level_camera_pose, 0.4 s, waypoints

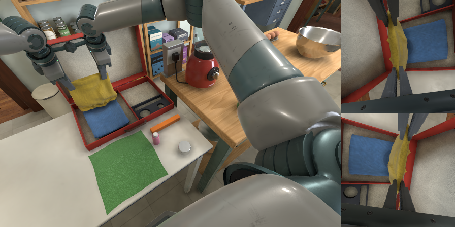R -305 418 583, -24 94 25, -52 -34 78, 9. L -420 418 506, -13 94 32, 52 34 -78, 7. Base. Camera 624, 0 76 65, 100 0 0
R424605396476594525448466578009 L395605377487594532552534422007 B500500500

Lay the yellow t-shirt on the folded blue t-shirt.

R439632374459578548457437565008 L410632354470578556543563435005
